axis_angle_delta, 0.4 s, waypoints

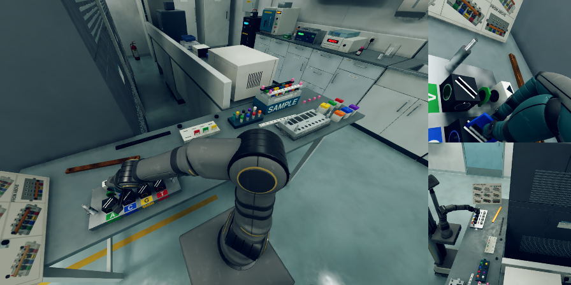R 367 314 87, 8 9 -99, 73 67 12, 0, tips 13 35 105, 13 46 106, 5 37 55. Base. Camera 11 123 584, 62 -31 -72, -45 -89 0

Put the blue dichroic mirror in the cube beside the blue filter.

position: -0.1 0.0 -1.1; thumb: 0.3 0.9 -0.3; index: 0.2 -1.1 -0.4; middle: 0.0 0.1 -0.1
base: 0.0 0.0 0.0
